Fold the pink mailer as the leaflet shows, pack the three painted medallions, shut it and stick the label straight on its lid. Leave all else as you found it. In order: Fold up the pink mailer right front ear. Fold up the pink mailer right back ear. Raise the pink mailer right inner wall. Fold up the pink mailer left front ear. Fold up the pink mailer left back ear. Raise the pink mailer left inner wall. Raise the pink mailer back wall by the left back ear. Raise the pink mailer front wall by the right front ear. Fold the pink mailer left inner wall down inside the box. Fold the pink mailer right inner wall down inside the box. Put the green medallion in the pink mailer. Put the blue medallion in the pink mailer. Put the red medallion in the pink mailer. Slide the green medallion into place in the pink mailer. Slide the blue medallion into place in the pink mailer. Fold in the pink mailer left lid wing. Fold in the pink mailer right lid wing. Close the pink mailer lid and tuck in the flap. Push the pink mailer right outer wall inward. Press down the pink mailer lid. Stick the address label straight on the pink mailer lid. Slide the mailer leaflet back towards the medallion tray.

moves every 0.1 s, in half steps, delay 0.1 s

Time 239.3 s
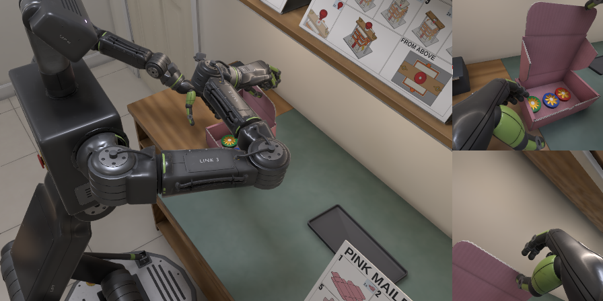C546 R528704505544587523577450540034t515522624i524571625m506572625r490540566l479539559e520684415 L481750523522574436408495462077t515499624i521407626m504407626r488406622l472405607e378696568

hold
R502498494 L500498496
L501498494
hold
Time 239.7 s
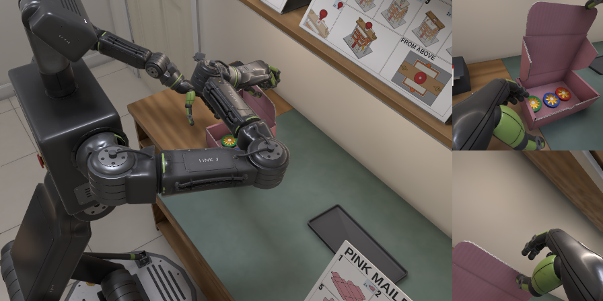C546 R528704505544587523577450540034t515522624i524571625m506572625r490540566l479539559e520684414 L481750523522574437408495462077t515499624i521407626m504407626r488406622l472405607e378696568

hold
hold
R496512494 L502514496
R494526493 L502532496
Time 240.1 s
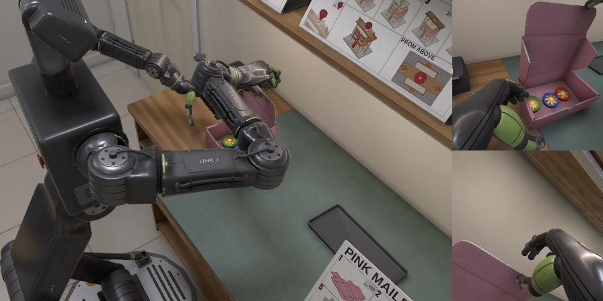C546 R527705504544587523577450540034t515522624i524571625m506572625r490540566l479539559e520685414 L481752523522574437408495462077t515499624i521407626m504407626r488406622l472405607e378696568

R496532494 L502534496
R499530497e498510499 L500528496
R501518498 L497522497
L496520494500502504500
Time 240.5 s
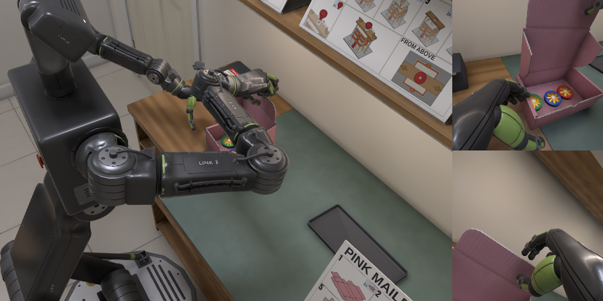C546 R527711504545586523577450540034t515522624i524571625m506572625r490540566l479539559e520688414 L482756523525573437408498461077t515499624i524408626m504407626r488406622l472405607e378699568

R503502497
L499516493
hold
Li496497499
hold
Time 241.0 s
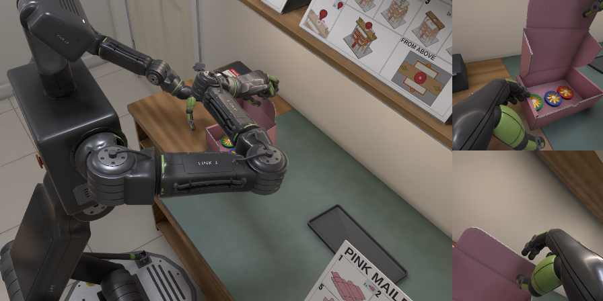C546 R527711504544587523577450540034t515522624i524571625m506572625r490540566l479539559e520688413 L482756523525573437408499462077t515499624i524408625m504407626r488406622l472405607e378699567

R502498496 Li495497499
Li495497500
Li494497500
Li494496500
Li494496500
Rt500504500i500495500m500496500 Li494496500
hold
